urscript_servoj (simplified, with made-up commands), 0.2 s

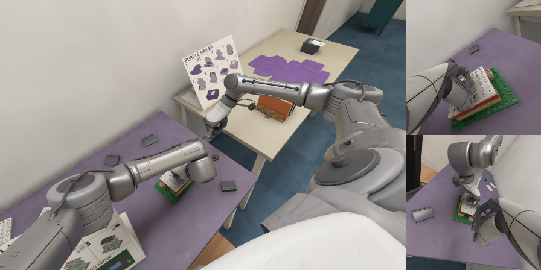R joints 31 68 -41 97 107 -67 -70, 539 -377 165, 0 0 -100, 0 100 0, 0, tips 25 66 94, 24 59 109, 6 44 69, -10 40 64. L joints 64 -10 -87 58 -154 86 -66, 505 -195 42, 5 -1 -100, -92 -38 -5, 0, tips 25 -65 91, 24 -61 105, 5 -44 69, -11 -41 63. Torso joints 822. Base. Camera 114 -42 779, 56 -36 -75, -54 -84 0
right: servoj([0.5401, 1.1846, -0.7121, 1.6914, 1.8638, -1.1631, -1.2265])
right: rq_move(255)
right: set_thumb([0.025, 0.066, 0.094])
right: set_index([0.024, 0.059, 0.109])
right: set_middle([0.006, 0.044, 0.069])
right: set_ring([-0.010, 0.040, 0.064])
left: servoj([1.1135, -0.1781, -1.5137, 1.0129, -2.6943, 1.5051, -1.1490])
left: rq_move(255)
left: set_thumb([0.025, -0.065, 0.091])
left: set_index([0.024, -0.061, 0.105])
left: set_middle([0.005, -0.044, 0.069])
left: set_ring([-0.011, -0.041, 0.063])
set_torso([0.822])
set_base([0.000, 0.000, 0.0000])

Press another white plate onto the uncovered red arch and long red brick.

right: servoj([0.5446, 1.1811, -0.7116, 1.6796, 1.8682, -1.1702, -1.2325])
right: set_thumb([0.024, 0.066, 0.103])
right: set_index([0.023, 0.051, 0.075])
right: set_ring([-0.010, 0.040, 0.063])
left: servoj([1.0948, -0.1949, -1.5011, 0.9427, -2.6683, 1.4571, -1.2086])
left: set_thumb([0.023, -0.063, 0.105])
left: set_index([0.022, -0.053, 0.063])
set_torso([0.821])
set_base([0.000, 0.000, 0.0002])
